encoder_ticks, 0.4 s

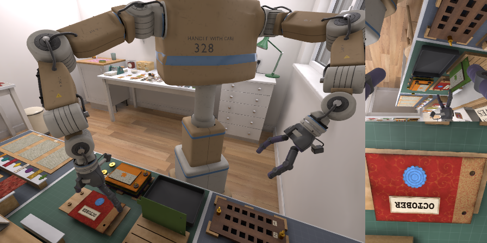R joints 58 64 -102 81 -48 -8 56, 293 -494 53, 0 0 -100, 64 77 0, 126, tips 0 -91 136, 0 90 136. L joints 88 9 -127 67 -27 37 -38, 413 35 196, -21 -53 -82, 93 -38 0, 95, tips 0 56 146, 0 -55 147. Torso joints 669. Base. Camera 735 -343 560, -84 26 -48, 29 96 1
2712,2771,885,2965,1506,1962,2680,126,0,-91,136,0,90,136,3054,2153,605,2811,1744,2464,1616,95,0,56,146,0,-55,147,669,0,0,2048

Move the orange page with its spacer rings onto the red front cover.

2675,2849,894,3253,1492,1797,2824,126,0,-90,137,0,90,136,3054,2152,605,2809,1744,2464,1616,95,0,56,146,0,-56,147,669,0,0,2048
